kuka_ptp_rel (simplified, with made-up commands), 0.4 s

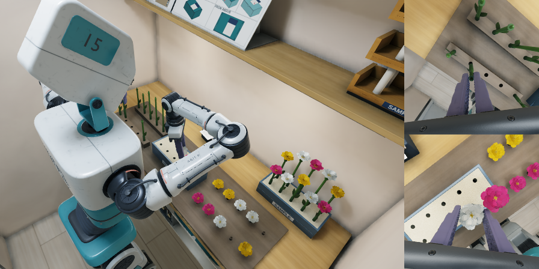R joints 113 18 -99 113 103 -88 139, 372 -55 176, 12 -13 -98, -74 -68 0, 45. L joints 125 84 -114 115 -82 99 -107, 362 415 176, 1 0 -100, 67 -74 0, 11. Torso joints 398. Base. Camera -105 -582 945, 55 49 -68, 72 -69 9

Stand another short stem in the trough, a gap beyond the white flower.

R: PTP_REL {A1 -0.03, A2 0.03, A3 -0.07, A4 0.06, A5 -0.05, A6 0.06, A7 0.03}
R: GRIP(60.4)
L: PTP_REL {A1 4.36, A2 -11.44, A3 -1.21, A4 0.96, A5 7.92, A6 -1.90, A7 11.01}
L: GRIP(7.1)
